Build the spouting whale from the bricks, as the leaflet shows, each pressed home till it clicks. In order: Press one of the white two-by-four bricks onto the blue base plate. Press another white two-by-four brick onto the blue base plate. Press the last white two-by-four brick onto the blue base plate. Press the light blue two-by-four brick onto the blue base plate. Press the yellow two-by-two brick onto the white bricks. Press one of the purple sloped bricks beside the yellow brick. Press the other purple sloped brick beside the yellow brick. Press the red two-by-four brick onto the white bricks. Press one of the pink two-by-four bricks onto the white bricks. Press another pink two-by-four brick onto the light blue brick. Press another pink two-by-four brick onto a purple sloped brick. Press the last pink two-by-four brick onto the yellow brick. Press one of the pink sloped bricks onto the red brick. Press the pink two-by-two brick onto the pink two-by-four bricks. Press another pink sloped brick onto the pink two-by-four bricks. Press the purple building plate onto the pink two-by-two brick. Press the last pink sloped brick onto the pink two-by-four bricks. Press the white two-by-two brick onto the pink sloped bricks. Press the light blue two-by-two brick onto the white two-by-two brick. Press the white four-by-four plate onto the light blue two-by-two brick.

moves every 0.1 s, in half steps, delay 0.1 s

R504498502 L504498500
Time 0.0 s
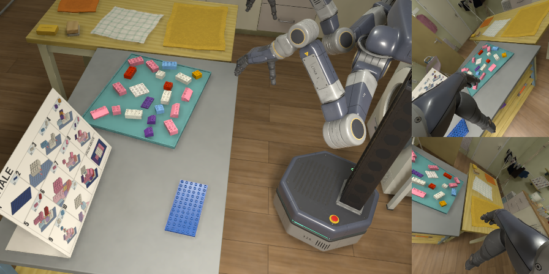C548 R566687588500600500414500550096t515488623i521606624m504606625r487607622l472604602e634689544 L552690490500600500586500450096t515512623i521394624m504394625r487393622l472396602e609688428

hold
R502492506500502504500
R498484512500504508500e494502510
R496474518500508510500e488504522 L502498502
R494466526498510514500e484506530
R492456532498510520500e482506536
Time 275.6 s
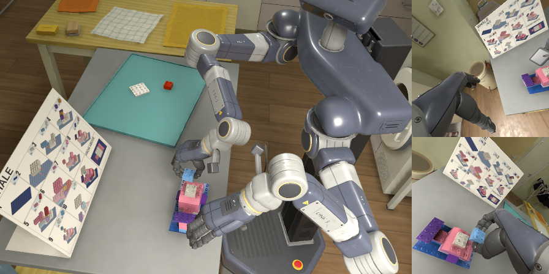C548 R498724411500600501403500523026t515525624i524566625m507566625r490542556l478542551e506660481 L516690350500600500599500513096t515512623i521394624m504394625r487393622l472396602e598688335

R510512476500492500500e510510478
R506514490498496500500
R502510498
R500506504
hold
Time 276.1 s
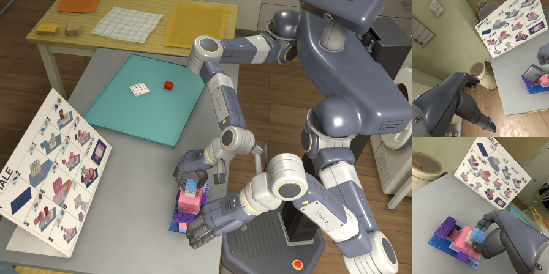C548 R500727406500600500402500518026t515525624i524566625m507566625r490542556l478542551e508662476 L515690350500600500599500513096t515512623i521394624m504394625r487393622l472396602e598688335

hold
R502498502
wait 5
R502504504500498500500
R500508504
R500508504
R502506502
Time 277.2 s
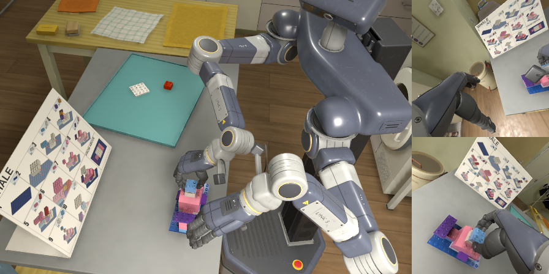C548 R500728406500600500401500517026t515525624i524566625m507566625r490542556l478542551e507663476 L515690350500600500599500513096t515512623i521394624m504394625r487393622l472396602e598688335

R502504502
R502502502
hold
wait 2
R502512502
R502522502
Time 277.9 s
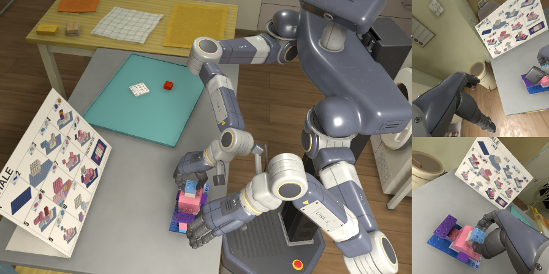C548 R500729406500600500401500517026t515525624i524566625m507566625r490542556l478542551e507663476 L515690350500600500599500513096t515512623i521394624m504394625r487393622l472396602e598688335

R502524504
R502528504500500498500
R502530502
hold
R502520504
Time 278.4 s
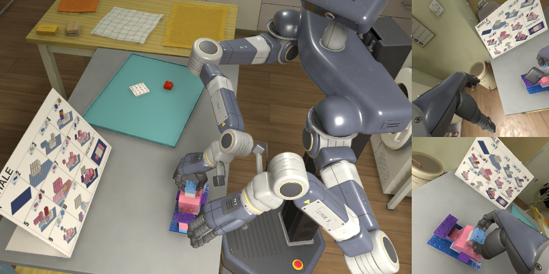C548 R499731406500600499402500517026t515524624i524565624m507565624r490542556l478542551e507665476 L516689350500600500599500513096t515512623i521394624m504394625r487393622l472396602e598688335

R504512504
R504508502
R504504502e504492494
Re504492494
R504504504500498502500
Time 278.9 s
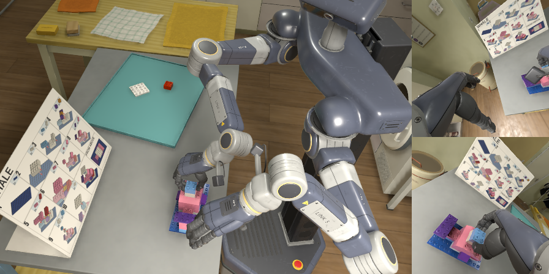C548 R499730406501600500402501517026t515524624i524565625m507565624r490542556l478542551e507664476 L515690350500600500599500513096t515512623i521394624m504394625r487393622l472396602e598688335

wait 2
R502502502t502519495i499491498m499491497
Rt500506499i500497499m500497499
R502500502t500499500i500501500m500501500
R502494502t500498500i500502500m500502500
R504482502t500497500i500503500m500503500
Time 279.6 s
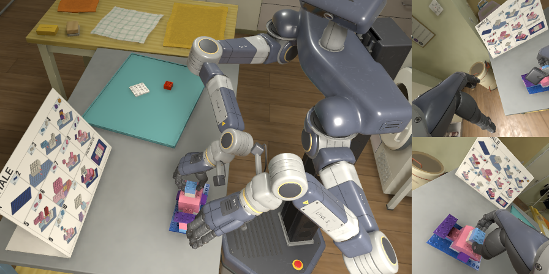C548 R499730406500600500401500517029t515523624i524567625m507567625r490542556l478542551e507663476 L515690350500600500599500513096t515512623i521394624m504394625r487393622l472396602e598688335

R502466504500502500500t500496500i500504500m500504500
R496454516500504500500t500489500i500512500m500513500r500500503l500499504
R490452530500506500500t500482500i500520500m500520500r500499504l500499503
R478472558500510500500t500486500r500500505l501498506
R468494584500514500500r500500504l501499503e476486564
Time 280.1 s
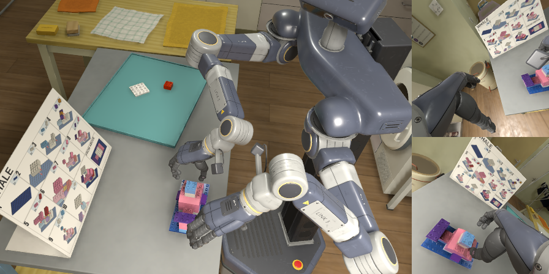C548 R498720411500600500402500520061t515508624i524584625m507584625r490542559l478540554e507659480 L516690350500600500599500513096t515512623i521394624m504394625r487393622l472396602e598688335

R462506596500516500500r500500504l500500503e476488574
R462512598500518500500r500500502l500500502e478496578
R462514598500518500500r500500502e482502578
R462514596500516500500l501500501e488500578
R462514596502516500500r500499501l501500501e492500580
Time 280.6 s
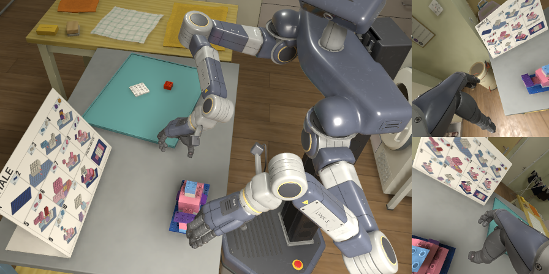C548 R487723437500600500407500536071t515504624i524589625m507589625r490542564l478539558e500657501 L515690350500600500599500513096t515512623i521394624m504394625r487393622l472396602e598688335

R462514598502516500500r500499501e498498580
R462514598500516500500e502502582
R460512598500518500500r500499501e508500580
R460512598500518500500e512502576
R462512596500516500500e516502574
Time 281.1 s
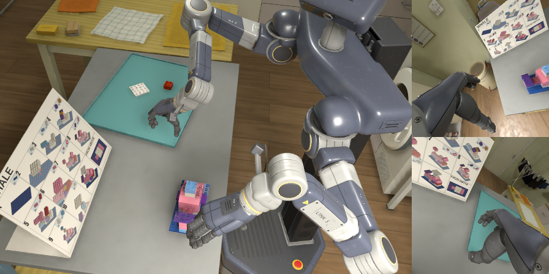C548 R476727464500600500414500550071t515504624i524589625m507589625r490540566l479539559e501657524 L515690350500600500599500513096t515512623i521394624m504394625r487393622l472396602e598688335

R464514596500516500500e520500570
R462514598500516502500e524502566
R460512598500516502500e526504564
R462512598500516500500e528504560
R462514598502516500500e526506550
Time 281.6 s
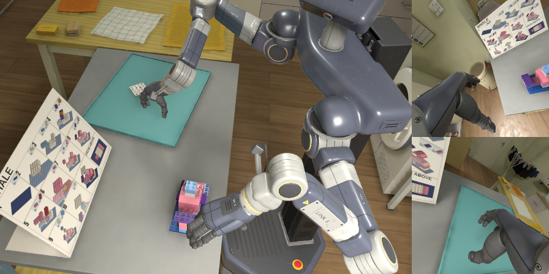C548 R465731491500600500422500563071t515504624i524589625m507589625r490540566l479539559e507657544 L515690350500600500599500513096t515512623i521394624m504394625r487393622l472396602e598688335

R462514596500518500500e526506546
R462512596500518500500e526506542
R462514598500516502500e526508538
R462514596500516502500e524510534
R462512596500516500500e520512528
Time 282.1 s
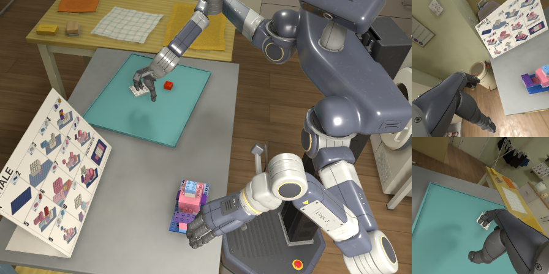C548 R454735518500600500434500575071t515504624i524589625m507589625r490540566l479539559e515658558 L515690350500600500599500513096t515512623i521394624m504394625r487393622l472396602e598688335

R462512594500516500500e516512522
R464514588500516502500e512516518
R472516572502514502500e506514510
R480518554502510500500
R488520534500506500500
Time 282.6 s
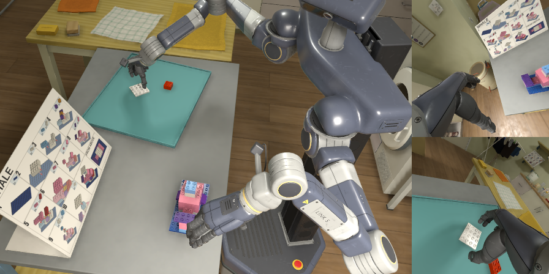C548 R445739541500600500445500583071t515504624i524589625m507589625r490540566l479539559e519662563 L515690350500600500599500513096t515512623i521394624m504394625r487393622l472396602e598688335

R496522516500504502500
R500516506
R502508500
R502502500
R502500500
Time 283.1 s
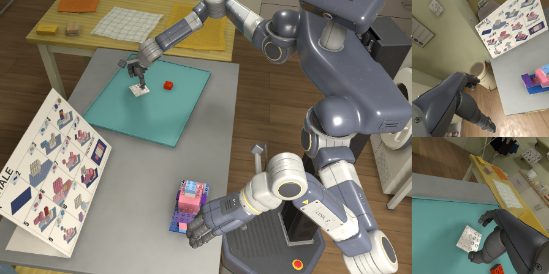C548 R443744544500600500447500585071t515504624i524589625m507589625r490540566l479539559e519665564 L515690350500600500599500513096t515512623i521394624m504394625r487393622l472396602e598688335

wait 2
Ri499501501
Rt500496501i497505501m499488498
Rt500491500i494511500m498469483
Rt500487499i493513498m499458461
Rt500489498i494510498m501470456
Rt500493499m501487470
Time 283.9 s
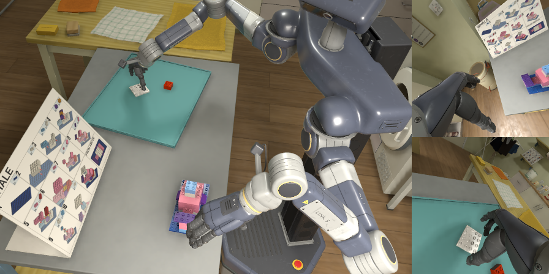C548 R443744544500600500447500585069t515493624i517603625m505550596r490540566l479539559e519666564 L515690350500600500599500513096t515512623i521394624m504394625r487393622l472396602e598688335

hold
Rm500499496
hold
R502500500t500511502i500492502
R502504500i500488502
R502510502t500512501i500488501
